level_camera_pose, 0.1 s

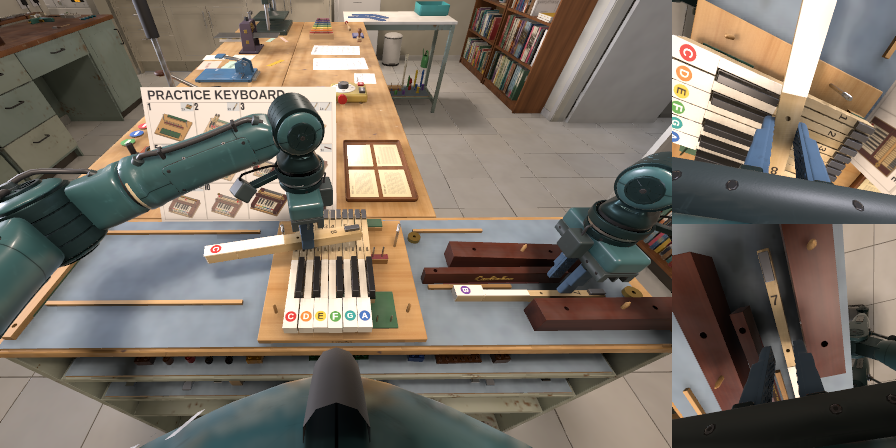R 393 418 285, 0 100 0, 0 0 -100, 21. L -52 372 345, -1 100 2, -21 -2 98, 21. Base. Head 0 45. Camera 488, 0 70 71, 100 0 0
R598604321500600500500500400021 L487593336499600502479498598021 B500500500 E500500

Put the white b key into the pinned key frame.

L493593337500600502451498587000
